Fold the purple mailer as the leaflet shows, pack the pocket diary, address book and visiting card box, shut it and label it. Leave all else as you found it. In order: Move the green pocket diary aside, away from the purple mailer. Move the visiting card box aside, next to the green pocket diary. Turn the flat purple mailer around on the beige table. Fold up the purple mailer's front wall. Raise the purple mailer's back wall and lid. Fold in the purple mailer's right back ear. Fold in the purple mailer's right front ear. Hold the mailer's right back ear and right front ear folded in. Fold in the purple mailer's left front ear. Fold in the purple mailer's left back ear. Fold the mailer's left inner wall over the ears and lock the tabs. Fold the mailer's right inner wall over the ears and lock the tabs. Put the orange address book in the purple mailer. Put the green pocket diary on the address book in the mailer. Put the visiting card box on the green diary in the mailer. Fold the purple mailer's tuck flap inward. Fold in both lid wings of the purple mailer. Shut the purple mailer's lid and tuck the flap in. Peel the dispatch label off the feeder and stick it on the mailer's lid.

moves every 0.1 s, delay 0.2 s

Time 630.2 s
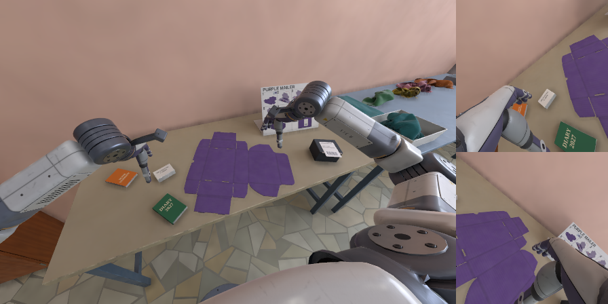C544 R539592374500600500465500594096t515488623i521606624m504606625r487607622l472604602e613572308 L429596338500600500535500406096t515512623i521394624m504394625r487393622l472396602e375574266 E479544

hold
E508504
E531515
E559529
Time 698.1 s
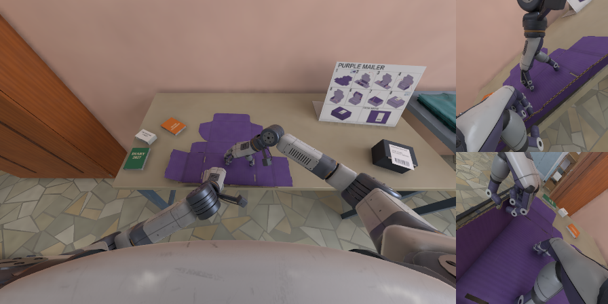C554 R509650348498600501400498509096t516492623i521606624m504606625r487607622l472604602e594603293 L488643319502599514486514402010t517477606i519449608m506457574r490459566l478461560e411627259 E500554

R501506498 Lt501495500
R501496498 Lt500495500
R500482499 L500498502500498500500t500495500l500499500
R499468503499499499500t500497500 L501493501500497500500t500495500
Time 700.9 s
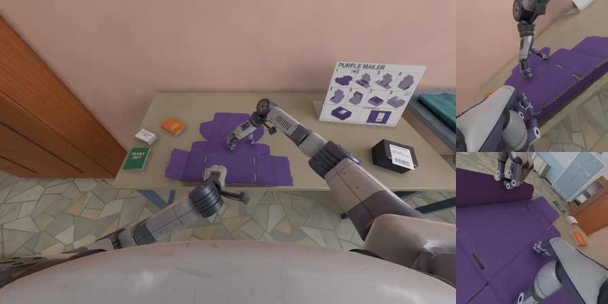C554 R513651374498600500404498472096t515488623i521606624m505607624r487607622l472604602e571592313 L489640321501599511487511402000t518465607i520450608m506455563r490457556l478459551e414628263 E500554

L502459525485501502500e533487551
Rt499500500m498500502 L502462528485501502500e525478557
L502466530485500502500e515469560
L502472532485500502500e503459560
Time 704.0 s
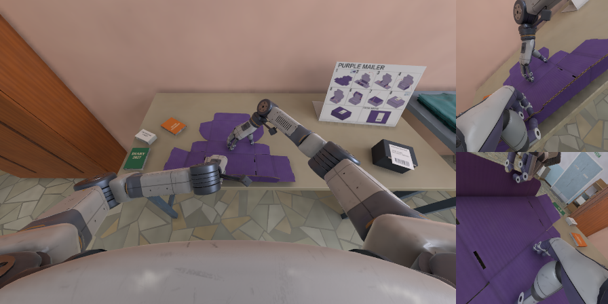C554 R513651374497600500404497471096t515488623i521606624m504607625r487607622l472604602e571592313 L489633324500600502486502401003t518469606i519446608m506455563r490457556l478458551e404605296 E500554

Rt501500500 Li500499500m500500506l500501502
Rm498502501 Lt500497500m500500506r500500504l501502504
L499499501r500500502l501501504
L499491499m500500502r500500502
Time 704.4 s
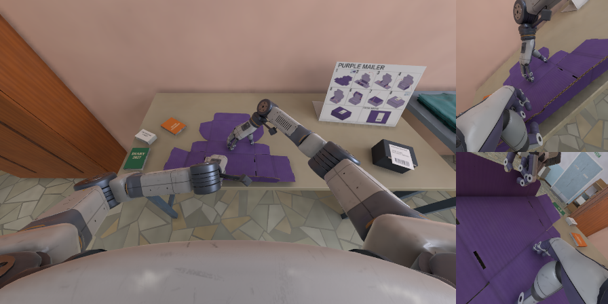C554 R513651374497600500404497471096t515488623i521606624m504607625r487607622l472604602e571592313 L489633324500600502486502401012t518473606i517434608m506457572r490459563l478460555e404605296 E500554

L499481497
L499473496501500500500r500500502l500500501
L499471497503498500500e508493511
L498477498505496500500e508494510
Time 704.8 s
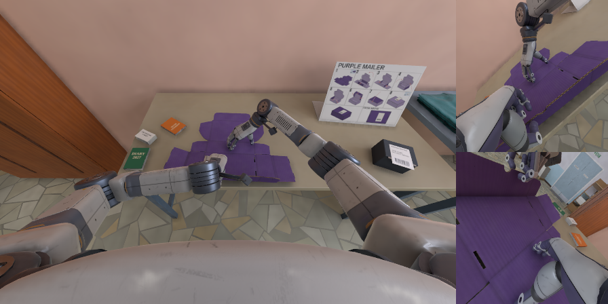C554 R513651374497600500404497471096t515488623i521606624m504607625r487607622l472604602e571592313 L489628322500600502486502401011t517472606i518434608m506457574r490459565l479461559e406604298 E500554

L498486499506495499500
Rt501501500 L498493499506495499500
L498495500506496499500
L499498501
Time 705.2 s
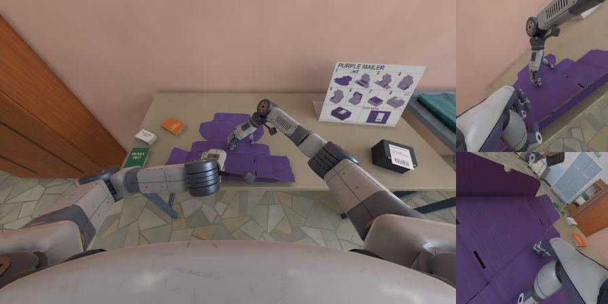C554 R512651374497600500404497471096t515488623i521606624m504607625r487607622l472604602e571592313 L488619321501600509491509401011t517472606i518434608m506457574r490459566l479461560e408603300 E500554

Rt501502500 L500500502501499500500
hold
L499501502
Rt500503501
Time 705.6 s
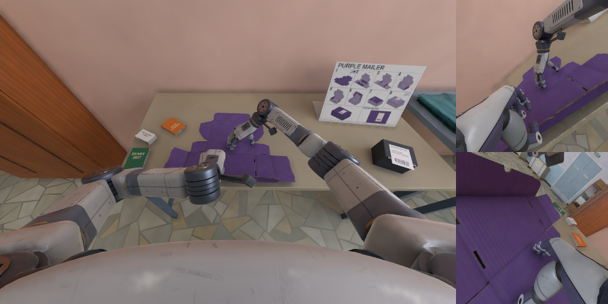C554 R513651374497600500404497471096t515488623i521606624m504607625r487607622l472604602e571592313 L488618321501599514494514401012t517472606i518434608m506457574r490459566l479461560e409603300 E500554

Rt500503501m498501501 Lt500500501i500499502m500500501
Rt501504501 Lt501506508i499492510m499499508r500501503l500501501
Rt500503500 Lt501518516i500478517m498491530r500503520l502504511
Lt499532516i501470514m498464546r497477548l500493535
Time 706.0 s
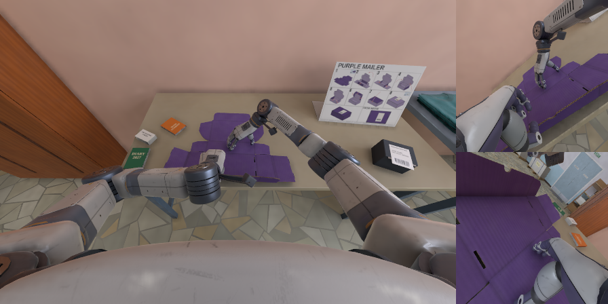C554 R513651374497600500404497471096t516489623i521606624m504607625r487607622l472604602e571592313 L488618321501599514494514401012t517472607i517433609m506457575r490459566l479461560e409603300 E500554

Lt500531509i504471505m498442540r496445551l495462547
Lt498522501m500448520r497434531l491434530
Lt498510498i503492499r500461509l493448509
Rm498500502 Lm500489500r501483498l498473495
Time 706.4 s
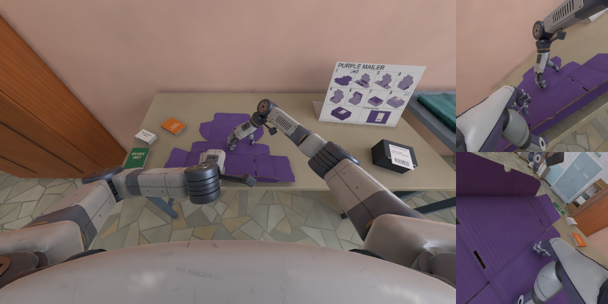C554 R513651374497600500404498471096t516491623i521606624m504607625r487607622l472604602e571592313 L488618321501599514494514401085t517506625i519399625m504413625r487425621l477442605e409603300 E500554

Lm500496500r501493498l500490495
L500501503499500500500l500493497
L499502505495500500500
L499503507490500501500
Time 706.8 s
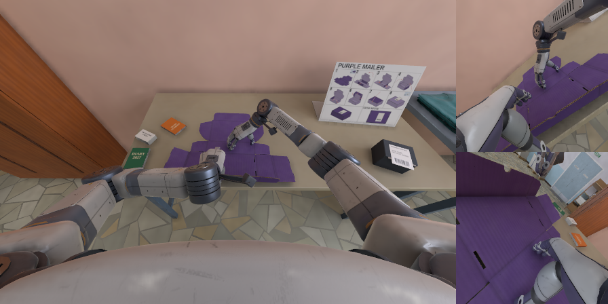C554 R512651374497600500404497471096t516491623i521606624m504606626r487607622l472604602e571592313 L488618321501599514494514401096t515512623i521396625m504394626r488395622l472399604e409603300 E500554

Rm498501500 L498504509486500501500
L499509512485500501500
L499516516485500500500
L499526519488500500500
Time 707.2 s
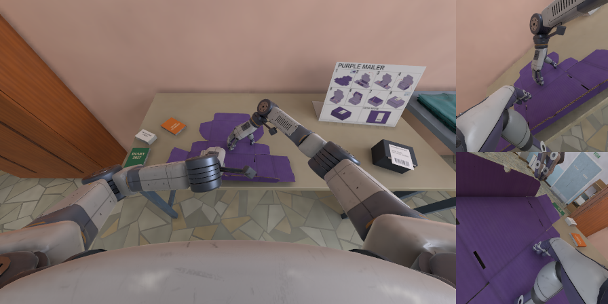C554 R513651374497600500404497471096t515491623i521606624m504606626r487607622l472604602e571592313 L488619323500600500494500400096t515512623i521396625m504394626r488394621l472397603e409603301 E500554

L499537521493500500500
L500544517e494506490
L500544511
L500538505
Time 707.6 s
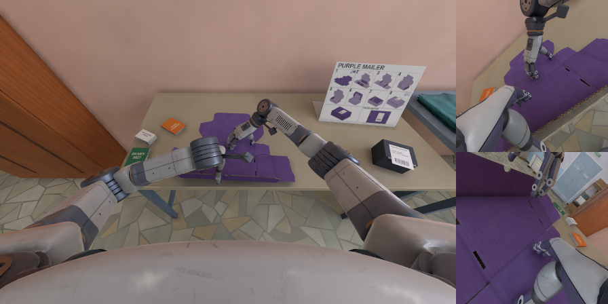C554 R512651374497600500404497471096t515491623i521606624m504606625r487607622l472604602e571592313 L488630329499599486494486401096t515512623i521396625m504394626r488394621l472397603e408605298 E500554

L499533501500500500500
R500503500 L499528500
R500490500 L499525498
R505476501500502498500t500499501 L499520497
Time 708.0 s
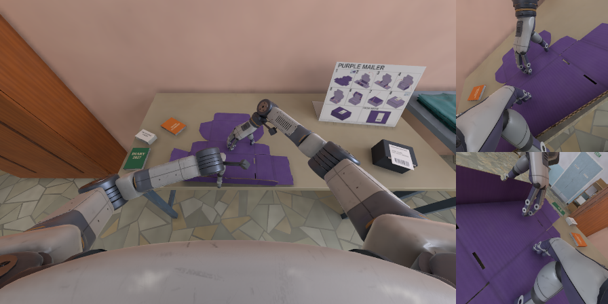C554 R513651374497600500404498471096t515491623i521606624m504607625r487607622l472604602e571592314 L488644331499599486494486401096t515513623i521396625m504394626r488394621l472397603e406608294 E500554

R514463503500504499500t500497501
R525467504500506501500t500496500m501499499
R530482505500507502500m502499499 L500509498t500498500
R532495506499509502500
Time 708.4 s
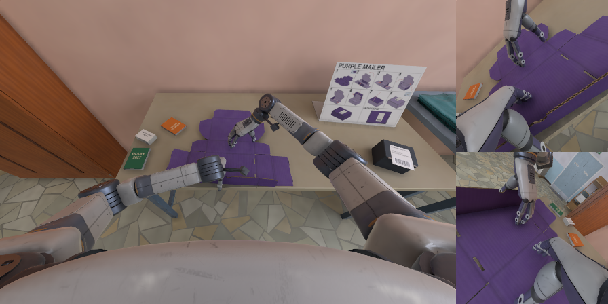C554 R516641374499600500403499474096t515489623i521606624m502607626r487607622l472604602e578589313 L488649330499599489494489401096t515513623i521396625m504393624r488394621l472397603e406609292 E500554

R532500505499509502500
R533500505499509502500
R533501505500508502500
R533501505500508502500e521498489 Lt500499500
